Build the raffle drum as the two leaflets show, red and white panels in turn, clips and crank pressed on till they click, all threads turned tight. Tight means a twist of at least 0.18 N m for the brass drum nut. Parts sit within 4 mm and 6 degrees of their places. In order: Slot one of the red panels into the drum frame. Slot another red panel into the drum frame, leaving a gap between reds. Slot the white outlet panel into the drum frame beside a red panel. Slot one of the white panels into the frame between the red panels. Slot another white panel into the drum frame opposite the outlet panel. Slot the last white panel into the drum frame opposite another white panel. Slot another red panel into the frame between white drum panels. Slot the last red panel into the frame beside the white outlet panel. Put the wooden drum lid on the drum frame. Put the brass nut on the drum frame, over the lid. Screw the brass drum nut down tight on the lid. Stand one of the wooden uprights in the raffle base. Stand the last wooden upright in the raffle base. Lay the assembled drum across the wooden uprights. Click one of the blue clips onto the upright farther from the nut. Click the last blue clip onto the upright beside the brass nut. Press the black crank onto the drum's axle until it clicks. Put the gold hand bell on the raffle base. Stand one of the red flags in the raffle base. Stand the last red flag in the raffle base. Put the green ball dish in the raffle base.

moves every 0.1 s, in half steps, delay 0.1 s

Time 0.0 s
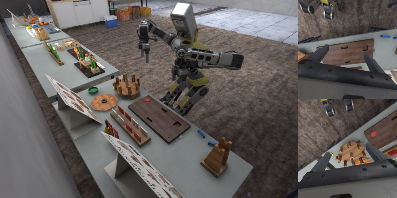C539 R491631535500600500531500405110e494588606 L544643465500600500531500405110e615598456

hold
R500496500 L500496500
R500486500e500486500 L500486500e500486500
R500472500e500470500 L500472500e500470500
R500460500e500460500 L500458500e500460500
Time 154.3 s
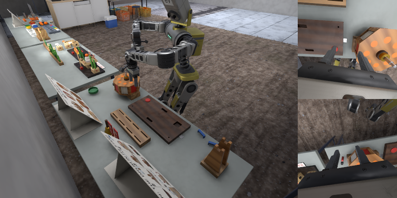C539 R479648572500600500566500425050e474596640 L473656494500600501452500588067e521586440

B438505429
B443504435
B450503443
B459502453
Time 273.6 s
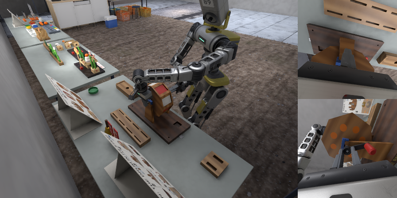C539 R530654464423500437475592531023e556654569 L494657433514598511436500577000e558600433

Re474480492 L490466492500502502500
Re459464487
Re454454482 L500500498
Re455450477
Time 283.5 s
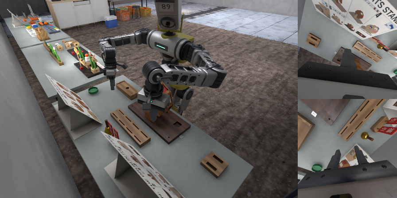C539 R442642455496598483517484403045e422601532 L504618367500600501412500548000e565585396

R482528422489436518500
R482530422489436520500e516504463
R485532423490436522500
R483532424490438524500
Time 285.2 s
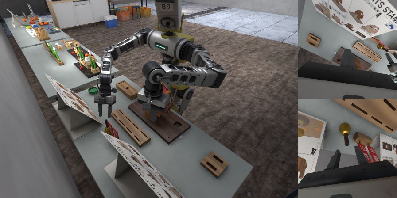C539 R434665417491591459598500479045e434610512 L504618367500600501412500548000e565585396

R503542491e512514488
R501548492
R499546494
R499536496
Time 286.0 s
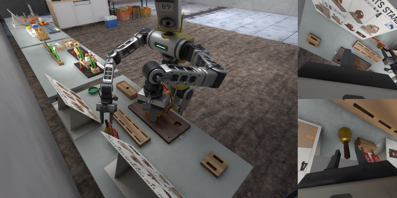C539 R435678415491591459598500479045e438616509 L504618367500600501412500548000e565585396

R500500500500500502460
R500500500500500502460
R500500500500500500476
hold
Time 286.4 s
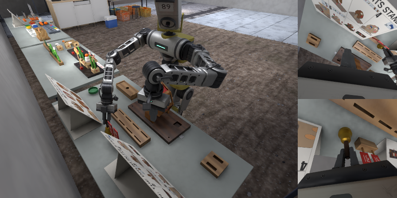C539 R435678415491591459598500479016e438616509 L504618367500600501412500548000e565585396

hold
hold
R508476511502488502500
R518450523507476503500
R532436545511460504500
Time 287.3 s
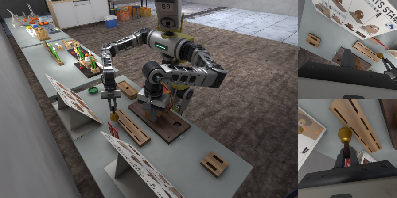C539 R446663432504595468597504525016e429607518 L504618367500600501412500548000e565585396

R575474603512432500500
R577478602510432496500
R577482604507432495500e483490545
R577486604505432493500e485492545
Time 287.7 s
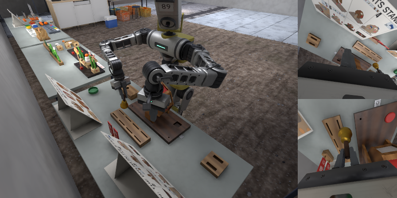C539 R462657454517597481573501568016e424605530 L504618367500600501412500548000e565585396

R577490604503432491500
R579494604502432487500
R580498602500432486500
R581508596497434484500
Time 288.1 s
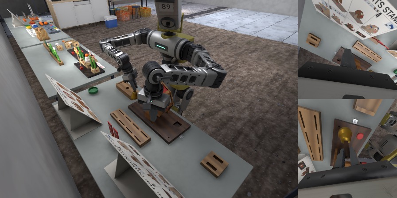C539 R478655477530595494531497595016e421605539 L504618367500600501412500548000e565585396

R579518584495436485500
R568528555496448487500e505524495
R553536523496462489500
R533538492497478492500
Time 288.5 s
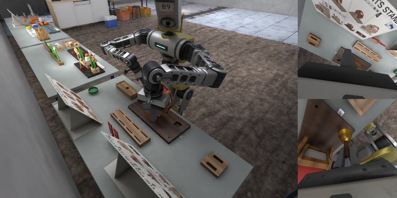C539 R493660492540592506489499599016e422610542 L504618367500600501412500548000e565585396

R518532475
R509522472
R507514481
R503506491
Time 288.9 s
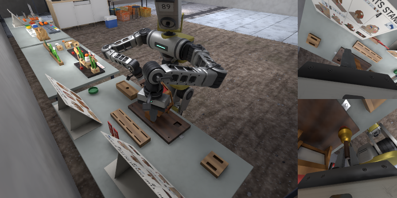C539 R497666487541591507482500598016e424615536 L504618367500600501412500548000e565585396

hold
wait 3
R500500500
R498504500502500500500
R498508502
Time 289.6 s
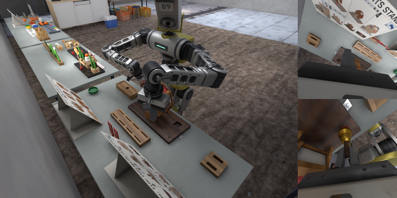C539 R498667487541591507483500598016e425616535 L504618367500600501412500548000e565585396

R500508502
R500510500
R500510500
R500510500
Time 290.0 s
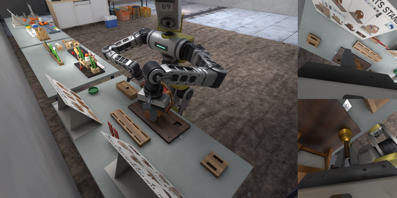C539 R497669487542591508483499598016e425616535 L504618367500600501412500548000e565585396

R500510500
R500510500
R500510500
R500508500
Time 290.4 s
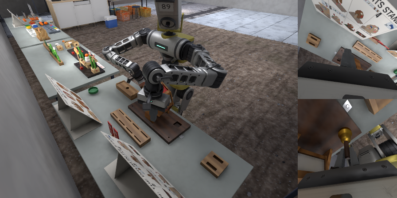C539 R497671487541591508483499598016e425618535 L504618367500600501412500548000e565585396

R500504500
hold
hold
R500502500500500500525 L473514511500482500510
R498498500 L445528524500464500516
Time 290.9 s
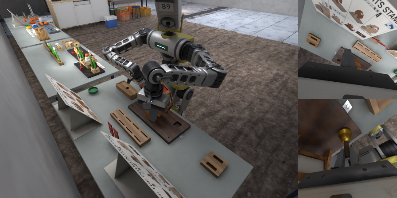C539 R497672487542591508483500598017e425618536 L503618367500600501412500547000e565585396

R496480501 L425540533500450500500
R490456502499498504500 L415546537500442500508
R469440507496494513500 L411550540500440500500
R442438514494490521500 L409554540498440500505
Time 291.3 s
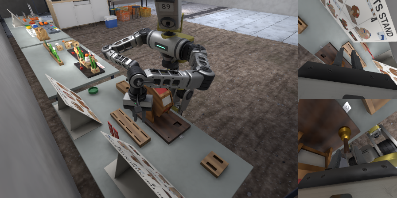C539 R496666487539592507481500598041e424616536 L486627374500600501401500511024e555587397

R410454522491486530500 L409556540498440500500
R391474527490484534500 L411556540498440500500e422516528
R385498530490484534500 L417562539500440500500e426518531
R395518528494486534500 L425566533500440500500
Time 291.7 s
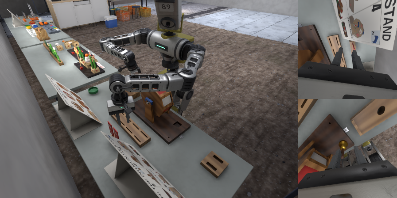C539 R476658492517598503471502596041e420604544 L467639382500600500406500467029e538592401

R426526519497488527500 L442568526500450500500
R457526509497492517500 L460562517498462502500
R480516503497496509500 L479544508498478502500
L492526503
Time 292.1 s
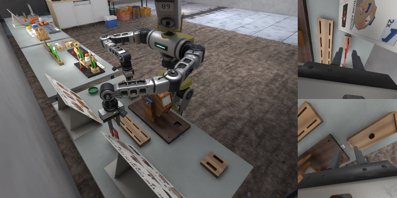C539 R461663495501600500464500593041e419602554 L456653387500600500422500437029e525598408

L498512500500498500500
hold
hold
hold
hold
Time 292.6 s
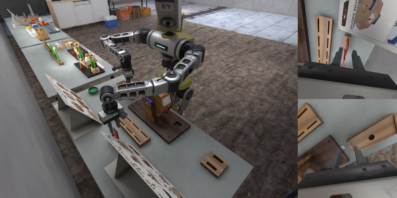C539 R461663495500600500464500593041e419603554 L455655387500600500424500435029e524600409

L500518500
L500540502
L500556502
L500558502
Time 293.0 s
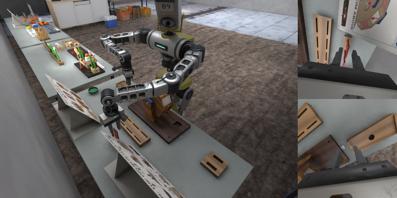C539 R461663495500600500464500593041e419603554 L455661387500600500424500436029e524602409

L500552502
L500544500
L500528500
L500514500
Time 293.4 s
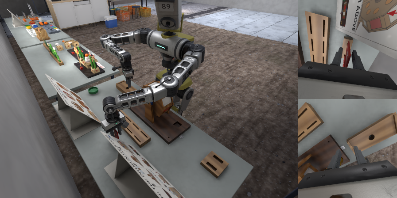C539 R461663495500600500464500593041e419603554 L455672388500600500424500436029e523607411

hold
L500502500
L500500500500500500471
hold
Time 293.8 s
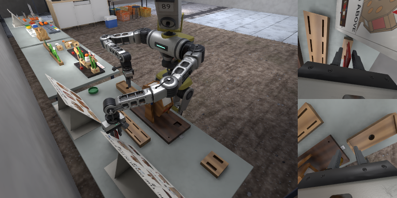C539 R461663495500600500464500593041e419603554 L455673388500600500423500436029e523608411

L500500500
hold
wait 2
L500480500
L500456500e508472490
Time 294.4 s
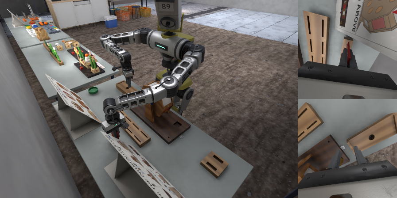C539 R461663495500600500464500593041e419603554 L455673388500600500423500436004e523608411

L504432501
L511420502
L523408504
L538404506
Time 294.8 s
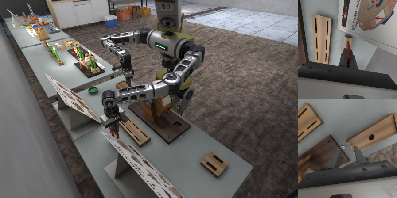C539 R461663495500600500464500593041e419603554 L456660388500600500424500436004e525601408

L561414510
L581428512e588470458
L598450516e601480462
L609472518e610490469
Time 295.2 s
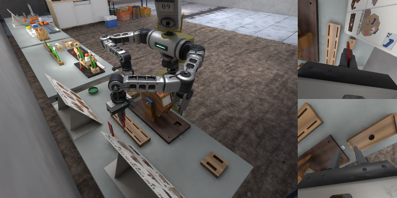C539 R461663495500600500464500593041e419603554 L468641390500600499423499436004e540594400

L613492519
R500500500 L613506519
L613520519
L613532519
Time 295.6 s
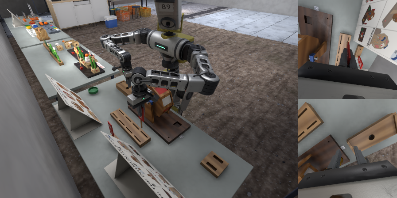C539 R461663495500600500464500593041e419603554 L492638394500600499423499436004e564593396

L609544518
L602554517
L590566515
L573572514
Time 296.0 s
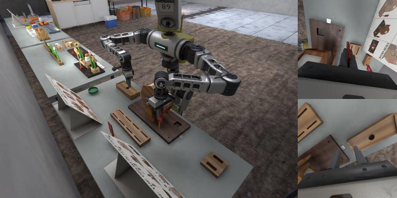C539 R461663495500600500464500593041e419603554 L515647398500600500424500436004e587596399

L550572510
L529564505
L513546502
L502526500
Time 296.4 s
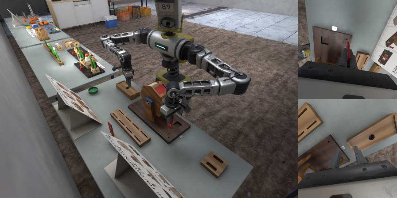C539 R461663495500600500464500593041e419603554 L527661401500600500424500436004e598598403

hold
L500502500
L500500500
hold
hold
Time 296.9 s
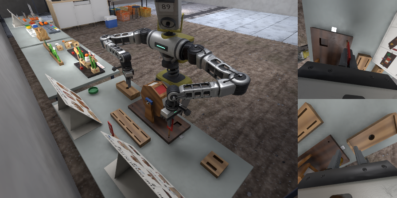C539 R461663495500600500464500593041e419603554 L527665401500600500424500436004e598599403

hold
L500502502
L500506502
L502510500
L500512500
L500512500
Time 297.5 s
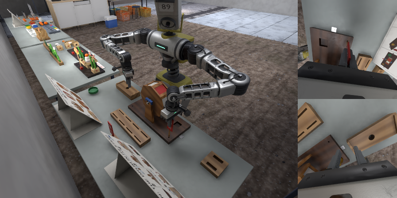C539 R461663495500600500464500593041e419603554 L527666401500600500423500436004e598599403

L500512500
L500510500
L500510500
L500512500
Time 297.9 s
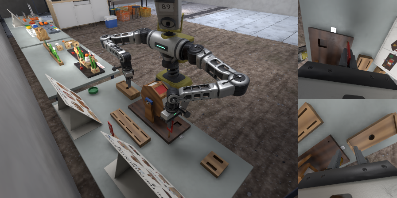C539 R461663495500600500464500593041e419603554 L527669401500600500423500436004e598600403

hold
L500504500
hold
hold
L500500498500500500506
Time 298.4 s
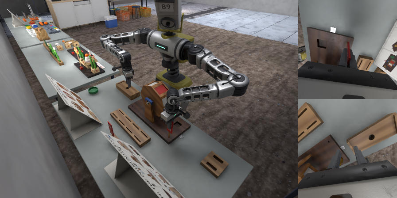C539 R461663495500600500464500593041e419603554 L527670401500600500424500436004e598600403

L499504496502500500500
L499508494506500501500
L499510494
L499508496
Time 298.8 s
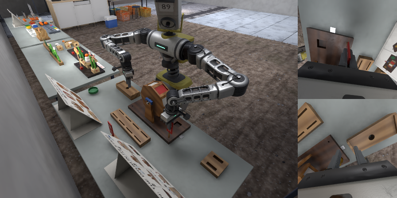C539 R461663495500600500464500593041e419603554 L527671400500600502423501436004e598601403

L500506498
hold
hold
L500500498500500500524
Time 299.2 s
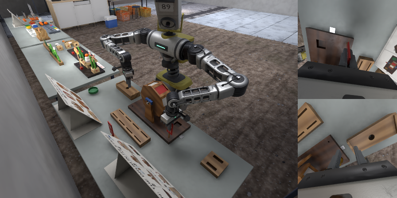C539 R461663495500600500464500593041e419603554 L527673400500600503423502436004e597601403

hold
hold
hold
hold
hold
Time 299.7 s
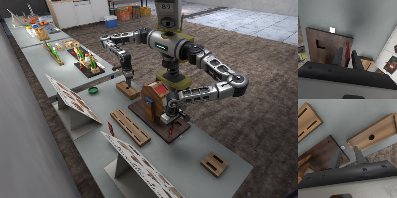C539 R461663495500600500464500593041e419603554 L527673400500600503423502436028e597601403

L500478500
L500454500
L500438502
L500436502e506480501
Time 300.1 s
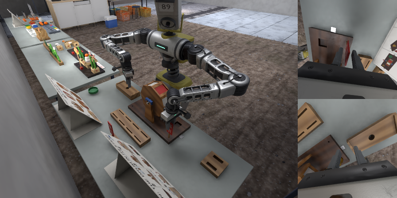C539 R461663495500600500464500593041e419603554 L527666400500600503424502436028e598600403

L500446500
L500462500
L500482500
L500494500
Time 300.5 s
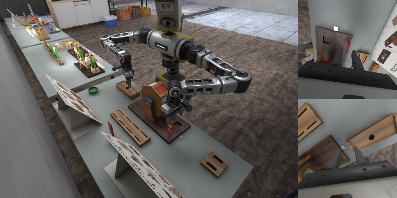C539 R461663495500600500464500593041e419603554 L527656400500600503423502436028e599597403

hold
hold
hold
R476500528 L480482499
R451500557 L455464500
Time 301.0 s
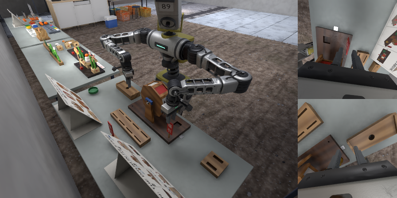C539 R461663496500600500464500593041e419603554 L527655400500600503424502436028e599597403

R431500581 L427456502498500500500
R424500590 L411460501
R425500592 L399466501e396494475
R429500585 L392472500498500500503e389490483
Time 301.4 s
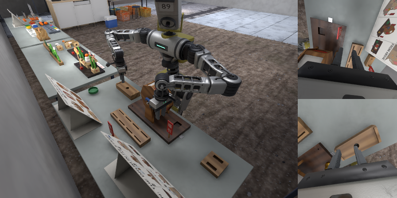C539 R446663513500600499464501593041e423600578 L511646400500600503423502436028e585597398

R444500564 L391478501
R464500541 L391482501
R483500519 L389484501498500500500
L389486501
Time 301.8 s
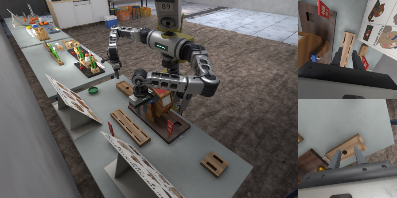C539 R435663525500600500464500593041e432597596 L487642399500600502424501436031e561595396

R498500500 L389490501
L390494499
R500500500 L390504499
L396512500496500503500
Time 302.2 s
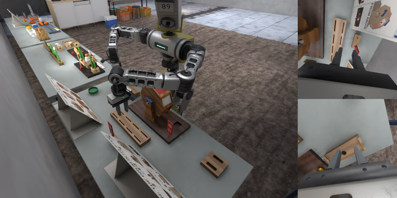C539 R435663525500600500464500593041e432597597 L463640399501600502424502436031e537594401

L417524500
L439532498
L465530496
L485524496
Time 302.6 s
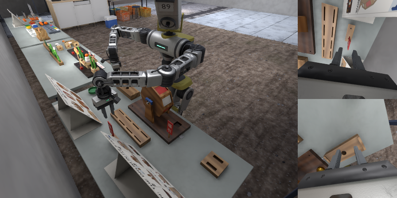C539 R435663526500600500464500593041e432597597 L447645399500600501424500436031e518594413

hold
hold
hold
L500500500
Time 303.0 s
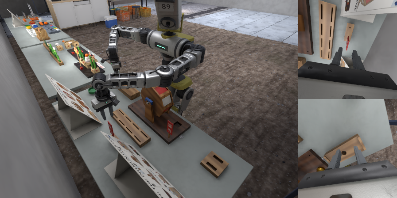C539 R435663526500600500464500593041e432597597 L446647399500600500424500436031e516596415

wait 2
L500520500
L500540500
L500556500e496522503
L500560498e497524505
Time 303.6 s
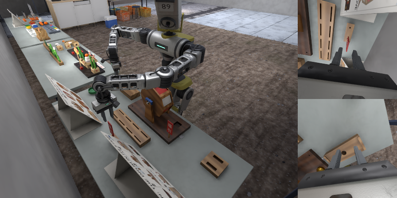C539 R435663526500600500464500593041e433597597 L446651399500600500424500436031e516598415

L500554498e497522505
L500546500
L500528500
L500514500
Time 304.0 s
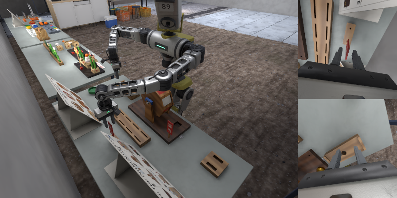C539 R435663525500600500464500593041e432597597 L446663399500600500423500436031e516602416

L500504500500500498500
L500502500
hold
L500500500500500500469
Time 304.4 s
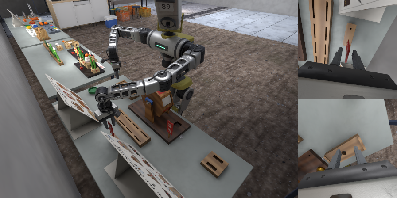C539 R435663526500600500464500593041e433597597 L446665399500600500424500436031e515603417

hold
hold
hold
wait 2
L500478500
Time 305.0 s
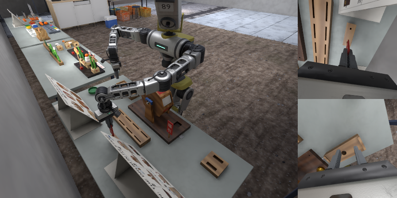C539 R435663526500600500464500593041e433597597 L446665399500600500424500436003e515603417

L502456500
L503432504
L504418511
L508404525
